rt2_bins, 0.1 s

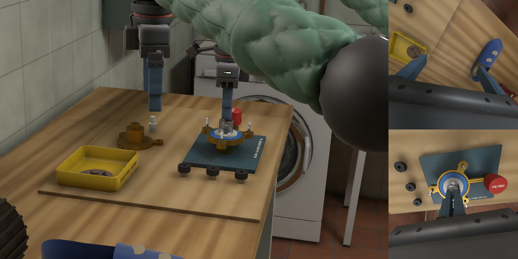R 571 -359 113, 0 0 -100, -26 -97 0, 5. L 764 -57 247, 0 0 -100, 0 100 0, 110. Camera 854 987 553, -15 -93 -33, -99 14 4

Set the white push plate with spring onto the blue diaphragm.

0 128 128 128 128 128 128 186 128 128 128 128 128 128 0
